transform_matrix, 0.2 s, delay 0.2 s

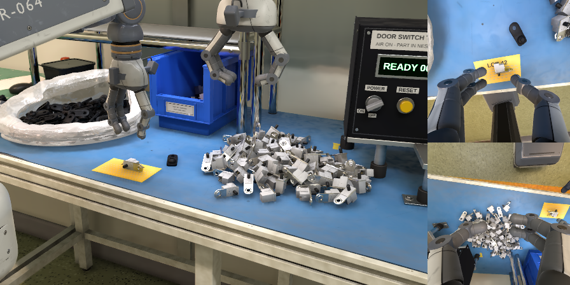R 507 -437 227, 0 0 -100, 0 100 0, 34, tips 0 -26 129, 12 25 130, -12 25 130. L 605 -173 89, 0 -1 -100, -35 -94 1, 41, tips 0 30 146, 12 -29 147, -12 -29 147. Camera -230 -625 414, 89 29 -35, 31 -95 1
right matrix: -1.000 0.000 -0.002 0.507 0.000 1.000 0.001 -0.437 0.002 0.001 -1.000 0.227; gripper: 0.034; thumb: 0.000 -0.026 0.129; index: 0.012 0.025 0.130; middle: -0.012 0.025 0.130
left matrix: 0.936 -0.352 0.002 0.605 -0.352 -0.936 -0.009 -0.173 0.005 0.008 -1.000 0.089; gripper: 0.041; thumb: 0.000 0.030 0.146; index: 0.012 -0.029 0.147; middle: -0.012 -0.029 0.147

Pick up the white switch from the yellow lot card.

right thumb: 0.000 -0.025 0.130; index: 0.012 0.025 0.131; middle: -0.012 0.025 0.131
left matrix: 0.927 -0.375 0.009 0.606 -0.375 -0.927 -0.006 -0.175 0.011 0.002 -1.000 0.052; gripper: 0.042
